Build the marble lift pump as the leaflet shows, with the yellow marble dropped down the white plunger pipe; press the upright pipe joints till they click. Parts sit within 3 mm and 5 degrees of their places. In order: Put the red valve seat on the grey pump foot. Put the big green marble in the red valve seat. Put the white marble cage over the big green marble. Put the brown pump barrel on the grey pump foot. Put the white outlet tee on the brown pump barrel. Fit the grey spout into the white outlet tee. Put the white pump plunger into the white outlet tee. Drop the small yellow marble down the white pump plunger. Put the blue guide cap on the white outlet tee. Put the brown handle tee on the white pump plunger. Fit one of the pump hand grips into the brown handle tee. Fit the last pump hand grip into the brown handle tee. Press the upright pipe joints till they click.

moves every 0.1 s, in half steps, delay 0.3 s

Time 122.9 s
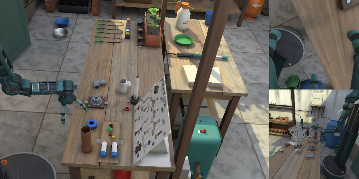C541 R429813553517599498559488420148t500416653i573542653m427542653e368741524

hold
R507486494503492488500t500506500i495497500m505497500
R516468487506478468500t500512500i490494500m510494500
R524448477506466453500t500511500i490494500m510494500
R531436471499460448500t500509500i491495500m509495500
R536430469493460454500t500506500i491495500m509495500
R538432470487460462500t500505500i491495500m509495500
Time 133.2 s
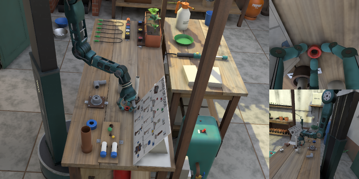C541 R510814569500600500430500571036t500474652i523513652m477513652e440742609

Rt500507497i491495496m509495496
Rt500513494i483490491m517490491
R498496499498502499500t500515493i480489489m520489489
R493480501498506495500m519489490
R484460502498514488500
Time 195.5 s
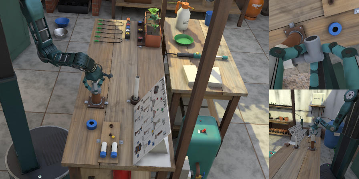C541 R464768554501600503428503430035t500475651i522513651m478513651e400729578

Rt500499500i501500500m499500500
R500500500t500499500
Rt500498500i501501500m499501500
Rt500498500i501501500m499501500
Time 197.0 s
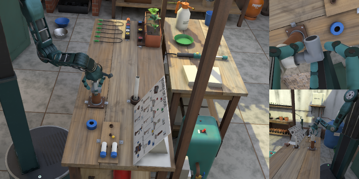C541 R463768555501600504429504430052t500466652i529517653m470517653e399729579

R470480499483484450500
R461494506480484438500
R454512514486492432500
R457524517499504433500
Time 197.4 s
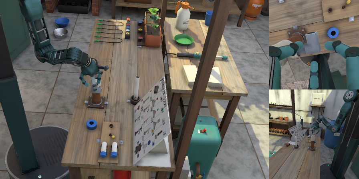C541 R462759554519598499435512425054t500465653i530517653m469518653e395730581

R471534514519516432500
R487534506536522432500
R498530495544522434500
R503520488543520440500
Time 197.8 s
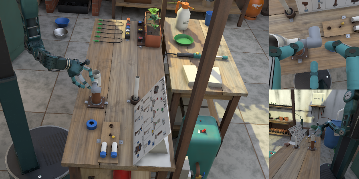C541 R454762557562578495448536423054t500465653i530518653m469518653e376731600

R501510486536516454500
R500506489525510471500
R500504496514506486500
R501502498504502495500
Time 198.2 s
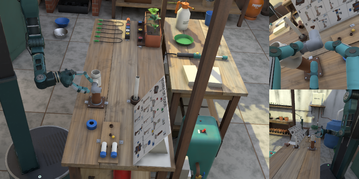C541 R454766556590543501464577447054t500465653i530518653m469518653e377731606

R500500500
hold
R502500501
R514504501
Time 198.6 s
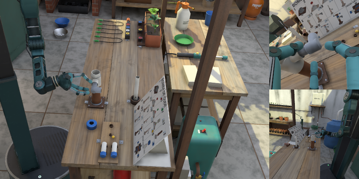C541 R454766555594533501471585455054t500465653i530518653m469518653e379731603

R527508502
R534510501
R532510500t500504500i497498500m503498500
R524508499t500509500i492495500m508496500
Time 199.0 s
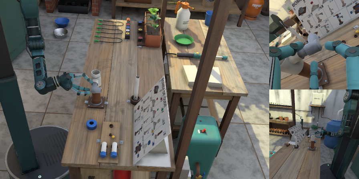C541 R456767555594533501471584455054t500465653i530518653m469518653e378731602

R513506499t500504499i498499499m503499499
R506502500t500508497i489494496m510494496
Rt500503500i497499500m502499500
Rt500503501i497499501m502499501
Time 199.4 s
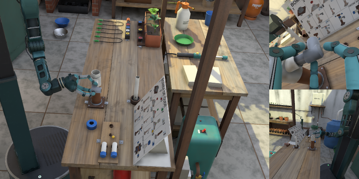C541 R462769555594534501471584455044t500470653i526515653m474515653e378732599

Rt500503499i496498499m505497499
Rt500512494i483490491m518490491
Rt500521489i473485483m528484483
R499500502500498504500t500521489i473485483m528484482
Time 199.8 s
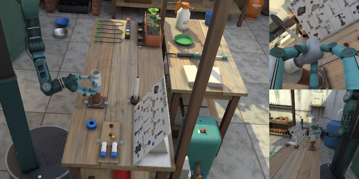C541 R462769555594534501471584455036t500474653i522513652m476514652e379732598

R502500512500494528500
R505500519499488556500i475486485
R503500520501488574500
R501502518500492580500
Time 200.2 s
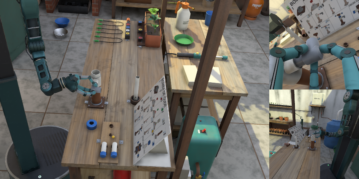C541 R462769555593537502468583455030t500476650i519511650m479512651e379732598

R506502513499494584500
R509504510497494587500
R511506504498496592500
R513506501496498595500
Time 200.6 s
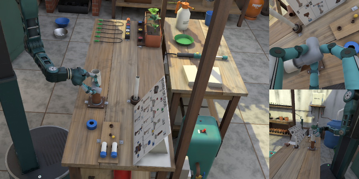C541 R463769556564577506435558451030t500477650i520511650m479512651e377731600

R512504498497502594500
R510502497498504585500
R507498499499502568500
R503494499499500547500t500519491i476487486m528484482
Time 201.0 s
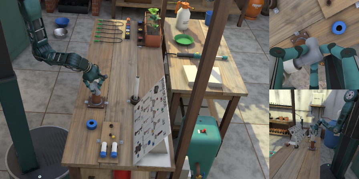C541 R463769556505600504415507448030t500477650i519511650m479512651e391731584

R501494498499502523500
hold
hold
hold
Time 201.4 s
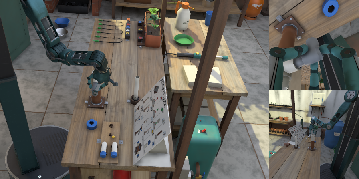C541 R464769555463593504419470450030t500477650i519511650m479512651e413724575

R500498500500500500500t500515493i482490491m521488487
Rt500505498i494497498m508496497
Rt500499500i501500500m499500500
Rt500499500i501501500
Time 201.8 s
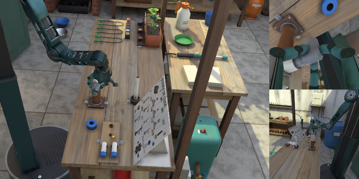C541 R463768555462592504419469451030t500476650i519511650m479512651e414724575

Rt500499500i501501500m499501500
R499500502t500499500i502501500m499501500
Rt500497500i503502500m498501500
hold
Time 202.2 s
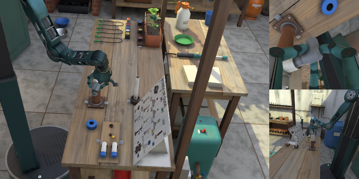C541 R463768555462592504419469451034t500474651i520512650m477513651e414724575

Rt500498499i501501500
R500500500t500499500i502501501m498501500
hold
Ri502501500
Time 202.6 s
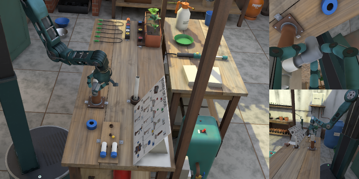C541 R463768555462592504419469451040t500471651i523513650m476514651e414724575

Rt500499501i503501501m498501501
Rt500498501i503502501m498501501
Rt500497501i503502501m498501501
hold
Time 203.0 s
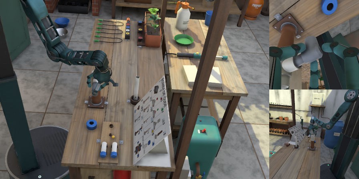C541 R463768555462592504419469451043t500470651i525514651m474515651e414724575

Rm499501500
R502496501
R509482499499498497500
R519464501497498492500t500502501i499499501m502499500
R530458506496496479500t500504500i497498500m504498500
R538458513493492465500t500504500i496498500
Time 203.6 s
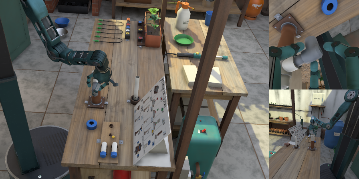C541 R463768555462592504419469451049t500467652i528516652m472516652e414724575

R545462522487486445500t500504499i495497499m505497499
R554466532484484431500t500511496i486492494m514492494
R565470543483484424500t500503499i497498499m504498499
R575474549484484427500t500498502i503502502m497502502
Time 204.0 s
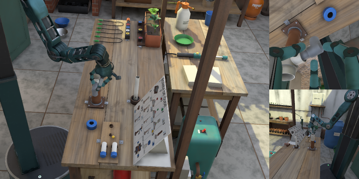C541 R470760556476597499417479449043t500470652i526515652m474515652e414724576

R584482553489486442500
R592490554493488458500
R601500555500486483500t500499500
R605510555506484507500
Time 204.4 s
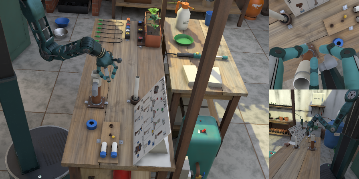C541 R484754564527595488422515439030t500475651i520512651m480511651e400729584

R606516553509486527500
R599520548510490540500
R579522540510494545500
R556522533508498544500
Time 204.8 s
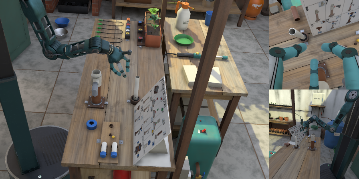C541 R505753576542590490431525432038t500472653i524514653m476514653e409727585

R533522524507500537500
R516518515505500526500
R504516506503500514500
hold
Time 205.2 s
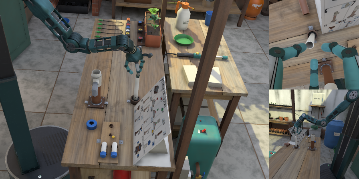C541 R521758585513599498429508430039t500472653i524514653m476514653e436711584

hold
hold
hold
hold
